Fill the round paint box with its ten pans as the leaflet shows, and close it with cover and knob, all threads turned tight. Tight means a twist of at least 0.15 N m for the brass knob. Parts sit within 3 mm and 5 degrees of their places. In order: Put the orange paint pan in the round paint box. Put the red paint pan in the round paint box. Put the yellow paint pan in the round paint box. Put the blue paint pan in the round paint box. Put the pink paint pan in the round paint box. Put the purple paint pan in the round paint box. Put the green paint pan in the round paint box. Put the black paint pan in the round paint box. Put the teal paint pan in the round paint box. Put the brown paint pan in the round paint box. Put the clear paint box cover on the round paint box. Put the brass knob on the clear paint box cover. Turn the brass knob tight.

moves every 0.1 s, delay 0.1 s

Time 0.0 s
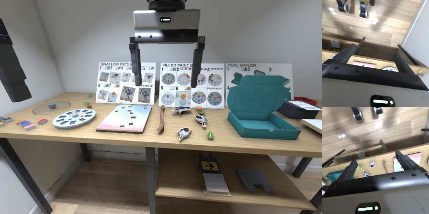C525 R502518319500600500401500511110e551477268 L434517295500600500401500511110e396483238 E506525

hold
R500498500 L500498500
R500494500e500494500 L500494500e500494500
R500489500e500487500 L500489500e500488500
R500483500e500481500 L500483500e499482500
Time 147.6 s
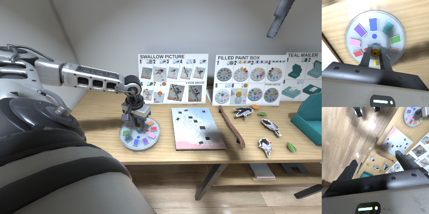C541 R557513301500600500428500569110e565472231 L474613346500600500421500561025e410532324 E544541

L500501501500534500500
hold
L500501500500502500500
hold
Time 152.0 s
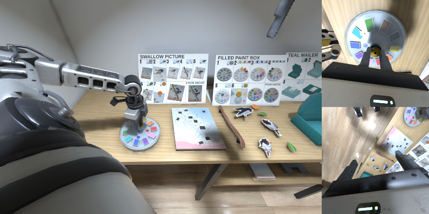C541 R557513301500600500428500569110e565472230 L474613346500600500527500596025e410532324 E544541

L500500500500504500500
L500501500500524500500
L500502500500545500500
L500502500500555500500
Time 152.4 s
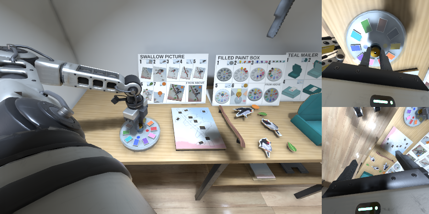C541 R557513301500600500428500569110e565472231 L474613346500600500557500582025e410532325 E544541

L500502499500557500500
L500502499500558500500
L500502499500558500500
L500502499500558500500
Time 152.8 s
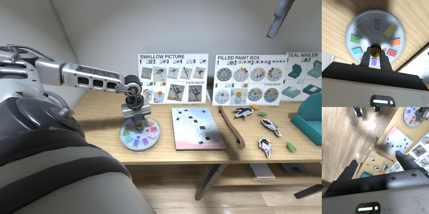C541 R557513301500600500428500569110e565472230 L474613346500600500599500512025e410532325 E544541

L499502499500558500500
L499502499500558500500
L499502499500558500500
L499502499500558500500
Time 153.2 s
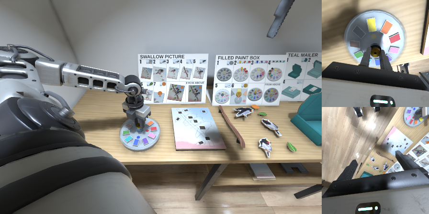C541 R557513301500600500428500569110e565472231 L474613346500600500575500434025e410532325 E544541

L499502499500558500500
L499502499500558501500
L499502500500558501500
L499502500500558500500
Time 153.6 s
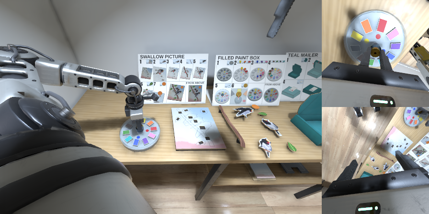C541 R557513301500600500428500569110e565472231 L475613346500600500500500400025e410532325 E544541

L498502500500558500500
L498502500500558501500
L499502500500557501500
L499502500500557500500
